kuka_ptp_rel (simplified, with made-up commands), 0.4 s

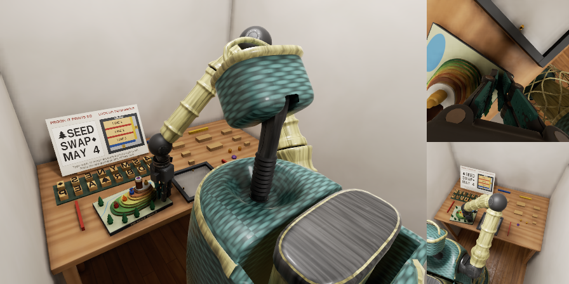R joints 141 11 45 128 -55 -42 -32, 502 28 55, 0 0 -100, -93 -38 0, 11. Torso joints 516. Base. Camera -219 348 740, 69 -54 -49, -59 -80 5

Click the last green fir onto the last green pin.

PTP_REL {A1 -0.54, A2 -0.64, A3 -0.62, A4 0.01, A5 -0.68, A6 0.98, A7 0.45}
GRIP(0.0)
